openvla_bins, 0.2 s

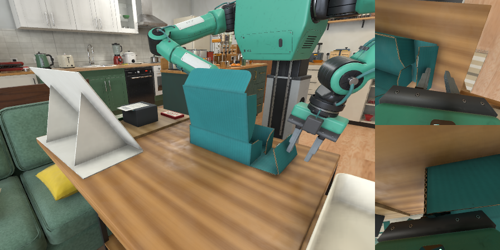R 59 25 737, -41 91 -11, 72 24 -65, 13. L 298 72 527, -15 85 50, 70 45 -56, 36. Base. Camera 303, -2 -94 -35

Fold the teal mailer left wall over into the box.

128 128 128 128 128 128 31 124 123 129 158 117 157 130 128 128 128
